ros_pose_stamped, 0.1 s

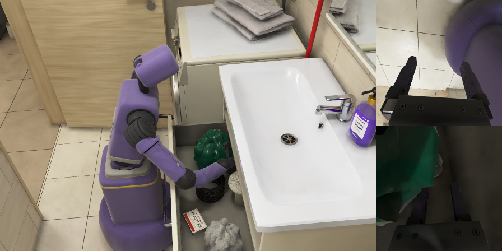R 521 -46 47, 57 52 -64, 78 -9 62, 35. L 109 265 0, 0 0 -100, 0 -100 0, 68. Camera 261 -1129 1299, 2 74 -67, 100 -7 -5
right_pose: {position: {x: 0.5210, y: -0.0458, z: 0.0474}, orientation: {x: 0.605, y: 0.673, z: 0.424, w: 0.041}}
right_gripper: {position: 0.0345}
left_pose: {position: {x: 0.1087, y: 0.2650, z: 0.0005}, orientation: {x: 1.000, y: 0.000, z: 0.000, w: 0.000}}
left_gripper: {position: 0.0680}

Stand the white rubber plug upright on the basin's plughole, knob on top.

right_pose: {position: {x: 0.5313, y: -0.0398, z: 0.0409}, orientation: {x: 0.623, y: 0.656, z: 0.425, w: 0.040}}
right_gripper: {position: 0.0375}
left_pose: {position: {x: 0.1087, y: 0.2649, z: 0.0005}, orientation: {x: 1.000, y: 0.000, z: -0.001, w: 0.000}}
